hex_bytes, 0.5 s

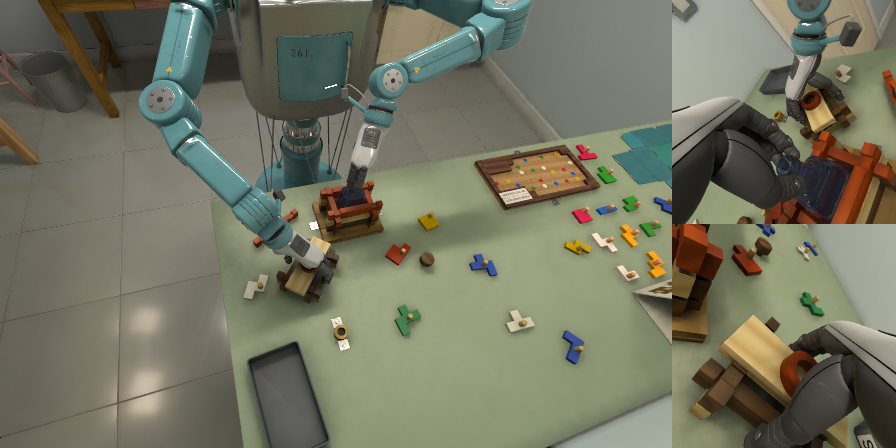R 0 730 321, 0 100 0, 91 0 -41, 84, tips 15 -1 125, 23 98 126, 7 98 126. L 104 594 486, -2 100 -6, 22 6 97, 15, tips 15 -30 124, 24 -60 125, 6 -60 125. Base. Camera 761, 8 85 52, 100 -10 0

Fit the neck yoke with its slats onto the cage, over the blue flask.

8008008008008008002EC8018388007FF8358007FF7E48007FF803841800800800CA37ED8EA83C81677681F80977A829800800800
